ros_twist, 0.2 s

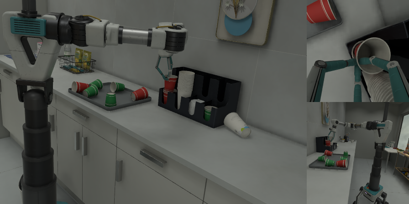R 446 -597 1082, 21 -12 -97, -12 -99 9, 0, tips 0 -6 198, 6 4 199, -6 3 198. Base. Camera -1255 -538 1486, 95 0 -31, 3 -100 8

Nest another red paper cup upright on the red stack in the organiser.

twist: {linear: {x: -0.001, y: -0.001, z: -0.120}, angular: {x: 0.00, y: 0.00, z: 0.00}}
gripper: {position: 0.000}
thumb: {thumb_x: 0.000, thumb_y: 0.000, thumb_z: 0.000}
index: {index_x: 0.000, index_y: 0.000, index_z: 0.000}
middle: {middle_x: 0.000, middle_y: 0.000, middle_z: 0.000}
cmd_vel: {linear: {x: 0.000, y: 0.000}, angular: {z: 0.00}}
